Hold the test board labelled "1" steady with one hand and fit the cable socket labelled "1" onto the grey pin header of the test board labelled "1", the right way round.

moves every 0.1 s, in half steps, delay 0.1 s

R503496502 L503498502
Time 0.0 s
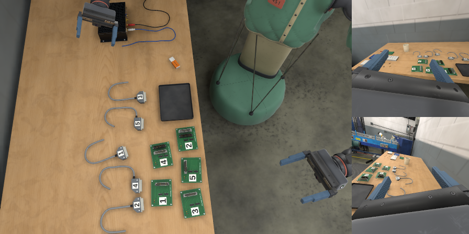C568 R427708405497507400410456500110e464761567 L577705279404507474478531593110e709787340

E490500
E467500
L503496500 E442500
E431500
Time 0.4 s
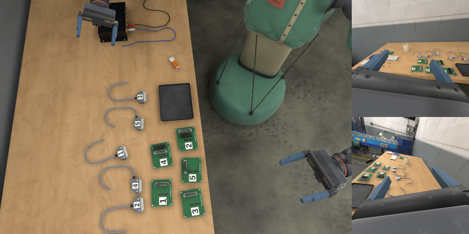C568 R427708405497507400410456500110e464761567 L577705279404507474478531593110e709787340

E442500
hold
L504498501
hold
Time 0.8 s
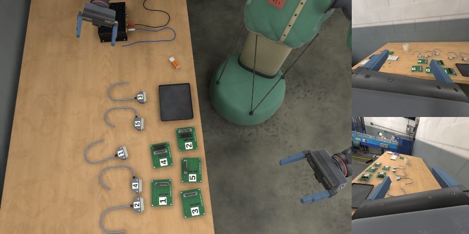C568 R427708405497507400410456500110e464761567 L577705279404507474478530593110e709787340

hold
hold
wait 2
R521516500504500501470 L483512507503500497475
R542536499510498503500 L462528515504498493500
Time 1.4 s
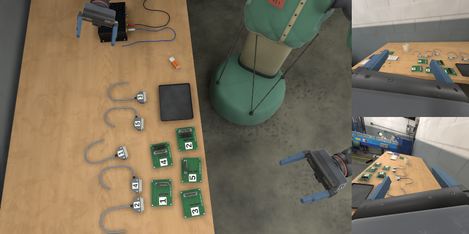C568 R428708405497507400410456500110e464761567 L576706279404508474478530593110e709787340

R555552499514498502500 L445542522505496491500
R563558499516498503500 L435550527507496490500
R568562499516496503500 L428554529508496488500
R568562497516496503500 L425556531509496486500
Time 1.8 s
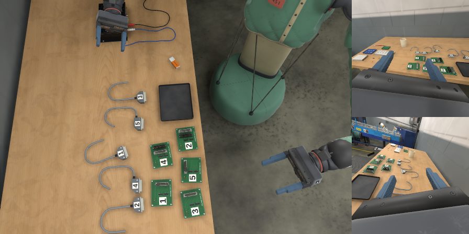C568 R440721405498518402411455494080e467761571 L563716284405516473478527594085e702789339

R566562498516496503500e502486513 L425558531509496486500
R568562499516496503500e500484513 L428558529509496486500
R565560500516496503500 L432554529508496488500
R559554500514496502500 L438546524507496490500
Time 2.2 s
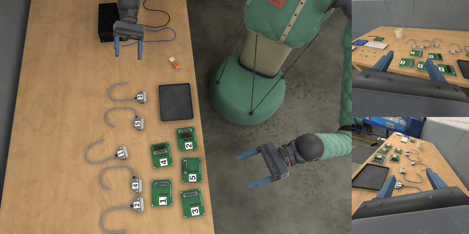C568 R454735404500529404412454486080e469760575 L546729290408527471477523595085e689793340

R553548498513498504500 L445540522507498490500
R540534498510498503500 L460530519505498491500
R525516500 L479518512
R510504503 L497504503
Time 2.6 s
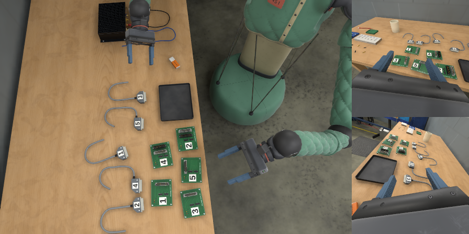C568 R464745404501537407413454481080e470760575 L534738294411535471477521595085e679795340

R503498503502500501500
R502496501
hold
hold
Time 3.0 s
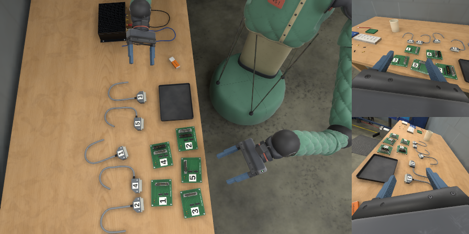C568 R464746404501537407414454481080e470760576 L534738294411535471477521595085e678796341

L502496501
R504494501 L504494501
R506492502 L504492501
L504494501
hold
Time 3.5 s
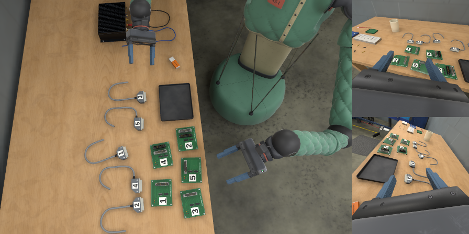C568 R464745404501537407413454481080e469760575 L534738294411535471477521595085e678795340

hold
hold
R504492501e492484498 L504492501
R504480501e492472498 L504480501e489488503
R502466501e493462496 L504466501e489474503
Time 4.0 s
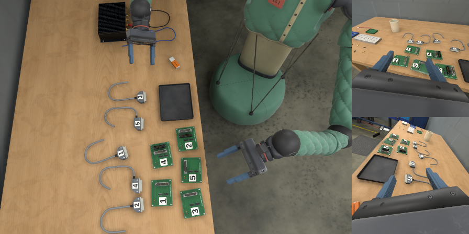C568 R464745404501537407413454481080e469759576 L534737294411535471477521595085e678795340

R502454501e493456496 L502454501e492460499
R504444501e491450495 L502446501e491452495
R504444501e491448495 L504446501e491452495
R504452501e493452496 L504452501e492458498
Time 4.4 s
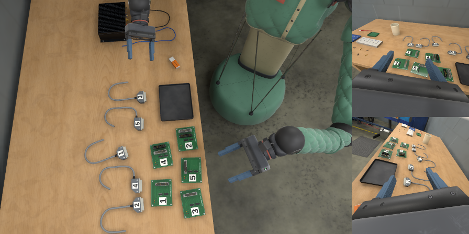C568 R464735404501537407413454481080e469751575 L534728294411535471477521595085e677787340

R502456501e493452496 L503454499e494458498
R502458501e495454496 L502458501e494460498
R504458501e495456496 L504460501e496460501
R504456501e495454496 L504456501e494458500
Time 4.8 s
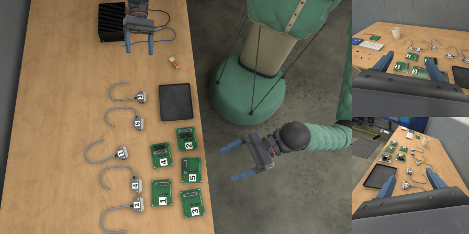C568 R464726404501537407413454481080e469742575 L534718294411535471477521595085e677778340

R504456501e495452496 L504456501e494458500
R504456501e495452496 L504456501e494458500
R504456501e495452496 L502458501e494458500
R502460501e495452496 L502460501e496458501
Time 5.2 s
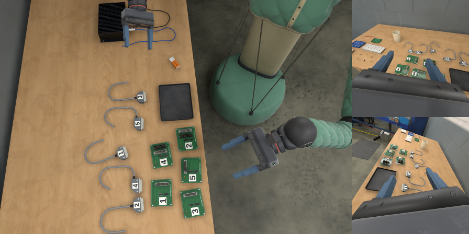C568 R464717404501537407413454481080e469733575 L535709294411535471477521595085e677769340

R502474501e496462499 L504474501e497470503
R503486503e497478497 L504486501e497486503
hold
hold
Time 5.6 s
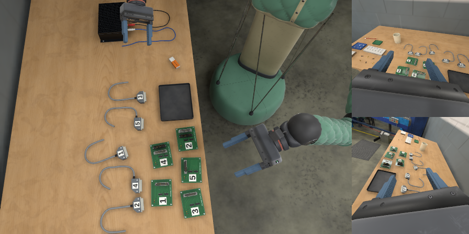C568 R464711404501537407414454481080e469726576 L535704294411535471477521595085e678762341

hold
hold
L504496501 E501500
E516501
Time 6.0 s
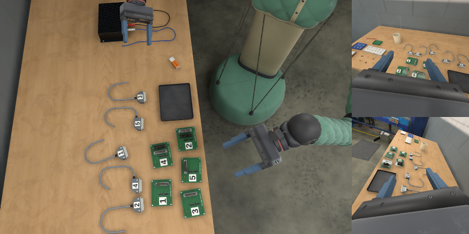C568 R464711404501537407413454481080e469726576 L534704294411535471477521595085e678762341

E543504
E570506
E580508
E567506
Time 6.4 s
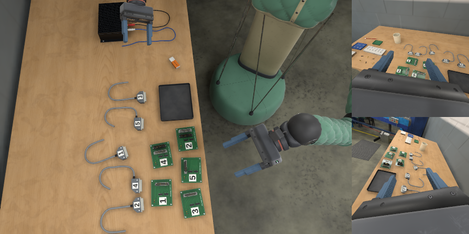C568 R464711404501537407413454481080e469726576 L534704294411535471477521595085e678762341

hold
hold
R503496500
hold
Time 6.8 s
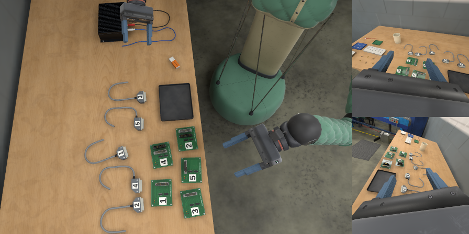C568 R464711404501537407413454481080e469726576 L534704294411535471477521595085e678762341

hold
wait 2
R512516495498504493460 L481500510503498497482
R521538484496508486460 L456506518506498492500
R527556468495512478460 L434514526507496488500
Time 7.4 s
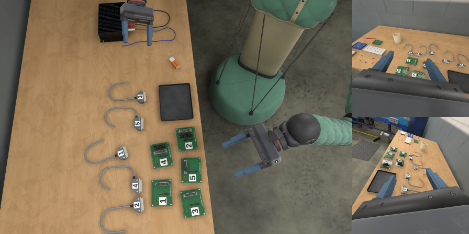C568 R464712404501537407413454481080e470727575 L534704294411535471477521595085e676762341

R529562452497514472464e506570445 L422522532509496486500
R528554438501512470500e489556429 L419532532510496485500
R523544428504508470500 L422534532511494483500
R517530426510506472500 L429534530510494485500
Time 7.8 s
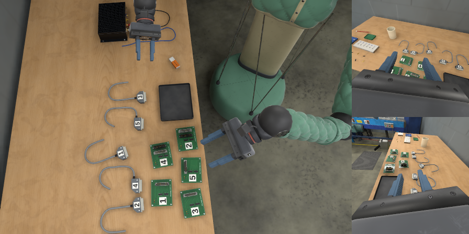C568 R470726393499535406404474491036e471741565 L516710301416547471476516596067e659760340

R513516428513502475500e459514405 L436534528509496486500
R509504430515500476500e452496407 L436536528510496485500
R502496434518498476500 L435540529510496485500
R500488438519496477500 L435544529510496485500
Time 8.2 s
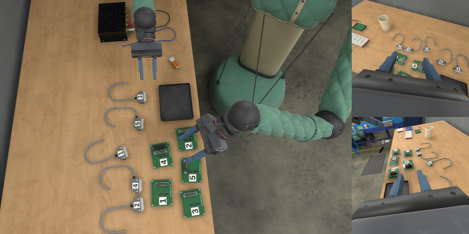C568 R472731376504543410400494492036e465746545 L500718307424559472474512596067e644758341

R496478442524494481500 L434544526510496485500e424490520
R493470448525492482500 L430548528510496485500
R492462457528492482500 L429554530510494485500
R490458468530494483500 L432554527510494485500
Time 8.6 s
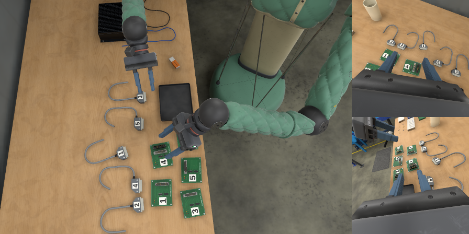C568 R471728363516556419401512489036e456744524 L484730313432569475472507596067e628756345

R487450479531494487500 L430556528510496485500e436460499
R486448489533492488500 L432562527510496485500e438458500
R486446499532494490500 L437562520509496486500e440454500
R486448507529496493500 L437564523509496486500e438454503
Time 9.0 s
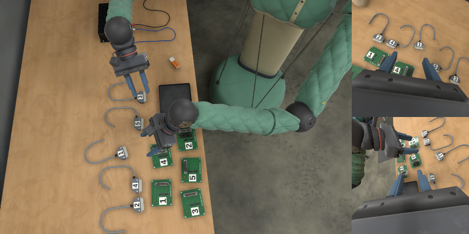C568 R467719357527571435404526488036e449736505 L468744318442579478469504595067e615750347

R487452513526496493500 L443562515507496488500
R489456517524498493500 L448564516508496491500
R490464515518500494500 L457558511505498494500e450468513
R495474512513500497500 L468550505504498495500e461466507
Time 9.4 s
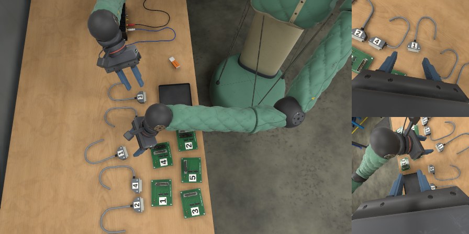C568 R464709359533581452406534492036e444726495 L454759322451585482467501594067e603743350

R501484506508498499500 L481538498e467480512
L490528500
R504496501500500500500 L496512499500500500500
hold
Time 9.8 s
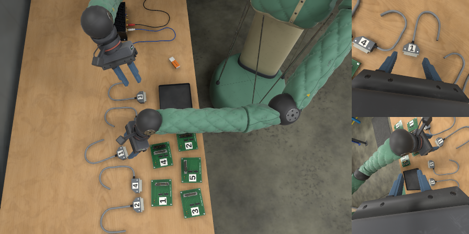C568 R463706361535583457407536494036e443723492 L448768323453587483466500594067e599740351

hold
hold
L494512498
L485528496
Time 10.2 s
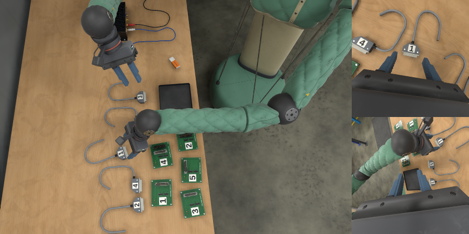C568 R463706361535583457407536494036e443724493 L448769323453587483466500594067e598740351

R502496501 L483532496e469482513
L484528494499502502500e472472503
L489520494e475476505
L494514498
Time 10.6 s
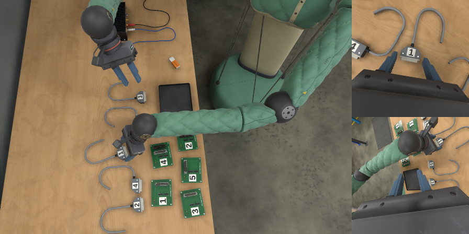C568 R462706361535583457407536494036e443724493 L444777322453587483466500594067e595737352

hold
L502498501
L502496501500500500473
hold
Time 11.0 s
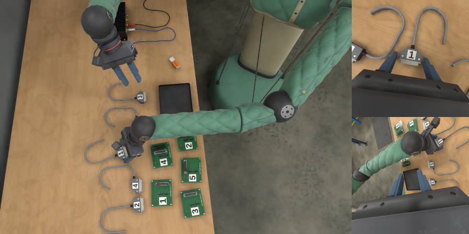C568 R463706361535583457407536494036e443723493 L442779321453586483466500594067e594736352

hold
hold
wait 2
L507470501500502503500
R504496498 L512442502503504505500
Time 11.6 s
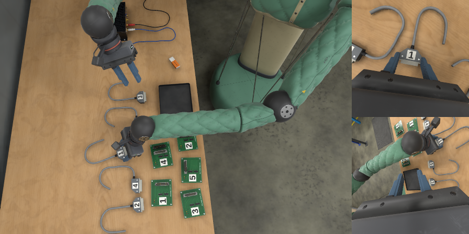C568 R463706361535583457407536494036e443723493 L442779321453587483467500594054e594736352

R506498487507502495500 L525420505504512511500
R503498474515504489500 L536414509506520518500
R503500461521506484500 L545424508509524520500
R504502454524506481500 L546436510509528523500
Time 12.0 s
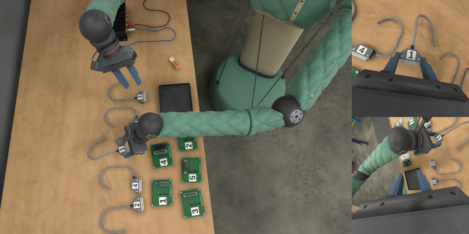C568 R463706358538584461408540497036e444723488 L447764322445583489475496597054e602736346

R502502453526506478500e508486421 L548446511508528525500e553532486
R502502453527506476500e502470429 L551452513509528523500
R506502455526506478500e501462433 L550458515509528523500
R507504454526506478500e504462436 L551460513508528525500
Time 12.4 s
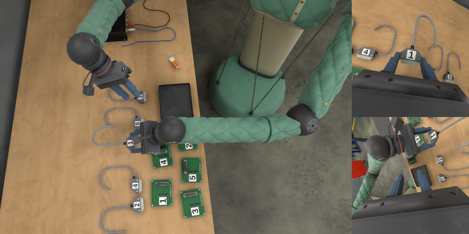C568 R463707347551583476417554511036e444719473 L457753324432573507496487599054e616743341

R510508454526506478500e506466435 L551464513510528526500
R510510456526506478500e510470438 L551468513511528525500
R513514459526506478500e512472438 L552472512509528523500
R516518461525508476500e515480440 L552472512509528523500
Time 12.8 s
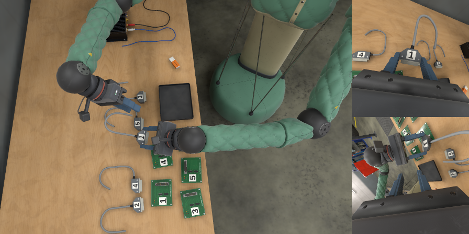C568 R464710337564576490428564527036e445711461 L468745327423558527520482596054e629750340

R522526464526508478500e524498437 L554474513509528523500
R531534469526506478500 L553474515508528525500
R543546479522506479500 L554480510508526522500
R553556489521506481500 L554480510508526522500
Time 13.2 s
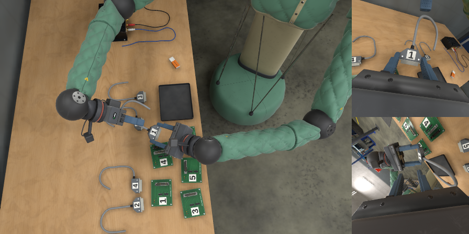C568 R468716329577564500442569543036e448710451 L479740330422542546542482589054e637756342

R553554502516504487500 L547486512508524519500
R547546512508502494500 L538488510507520516500
R537536518 L531492507505516512500
R529526516501500498500 L523494506502510510500
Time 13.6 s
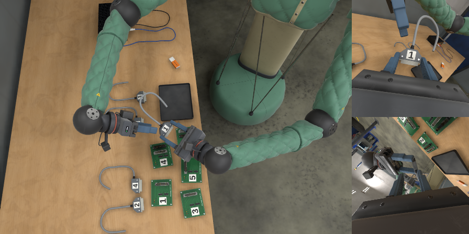C568 R479728328583556505451569553036e452718450 L489737331426528561559484579054e641761345

R516512508 L515496504502506507500
hold
R503496500 L503498500
hold
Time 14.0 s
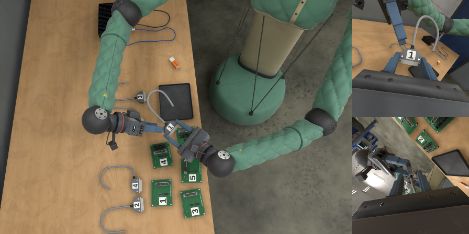C568 R482732330583555505451569554036e452721452 L492737332428524565564486576054e642763346

hold
hold
R503496503 L503496503
L502496504
hold
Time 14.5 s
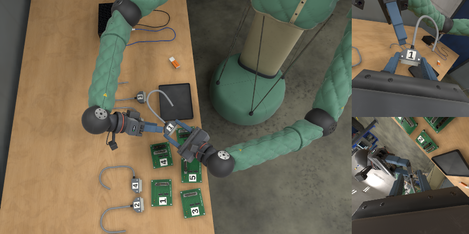C568 R482732330583555505451569554036e452721452 L492737332428524565564486576054e642763346

hold
hold
R519502508
R535510514
R541514513500500497500
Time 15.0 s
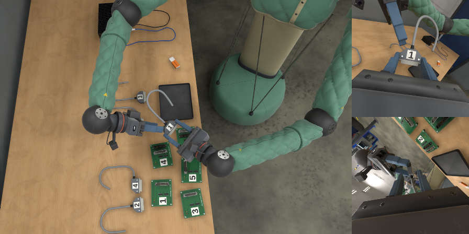C568 R483732331583555505451569554036e452722453 L491737332428524565564486576054e642763346

R539514509
R532512505
R523508503
R513504503
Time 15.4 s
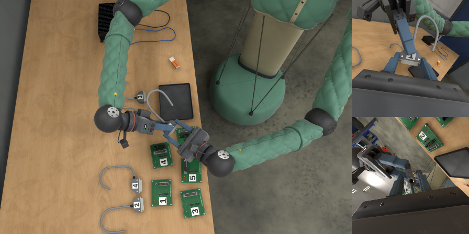C568 R491736333584554505452570554036e452725455 L492737332428524565564486576054e642763346

hold
hold
R503494500500500500464
hold
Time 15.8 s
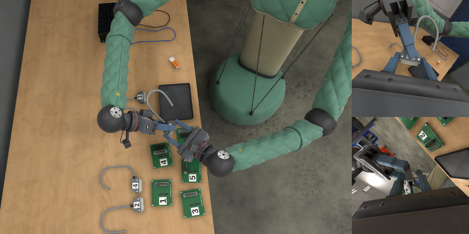C568 R492737333584554505452570554036e453726456 L491737332428524565564486576054e642763346

hold
hold
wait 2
L504498501500500500524
hold
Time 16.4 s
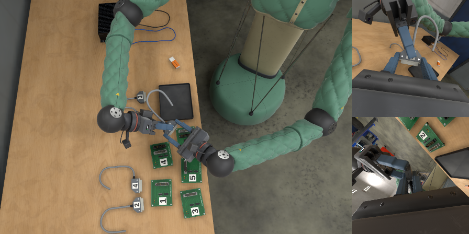C568 R492737333584554505452570554012e453726456 L492737332428524565564486576054e642763346

hold
L502496501
hold
hold
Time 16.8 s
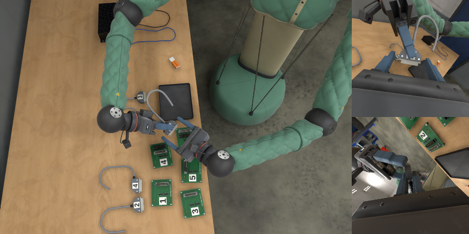C568 R492737333584554505452570554012e453726456 L492737332428524565564486576078e642763346

L512494489498498499532
L527492470497496497500
R502498494503504503500 L536494450495490493500
R501500483508508506500 L536500431492482488500e526478475
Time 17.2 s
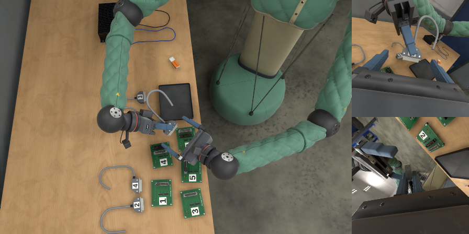C568 R492737333584554505452569554012e453726456 L495737328427526563562486577110e644762344

R497500469512514510500 L529506423490476484500e523474472
R495502459517520514500 L522514423487474481500e521472471
R491506454519524515500 L512522429485472480500
R491508451520524517500 L505524434487472481500
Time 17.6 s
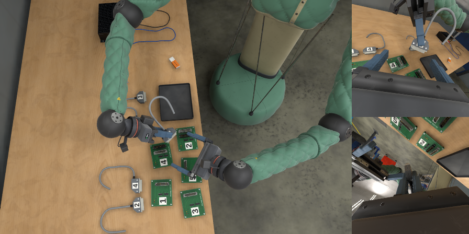C568 R491738325580560502455559567012e453723451 L500740311421540547545486588110e652757338

R493510452521524515500 L502526437487474481500
R493512452520524517500 L501532439487472481500
R493512452520524517500 L497536441487472481500
R494514454520524517500 L494540444487472481500
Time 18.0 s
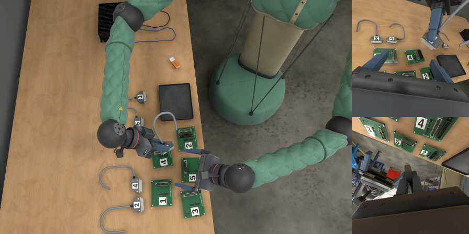C568 R488742314573569498462542583012e455718443 L500747297421555526524490597110e655751333

R493516452520524517500 L489550444488472480500
R491520454519524515500 L482558449487474481500
R493522452520526517500 L479562457489478485500
R493526452520524517500 L480560471493484489500
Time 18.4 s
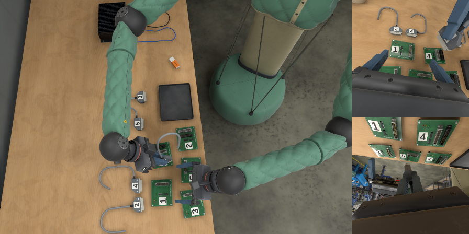C568 R487746305565576497473527592012e458713434 L497758286426566507506496600110e652747331

R493530455520522517500 L481548485495490493500e456506516
R494538457520524517500 L484540494
R493540461517522514500 L491526498498498499500
R495546468514518511500
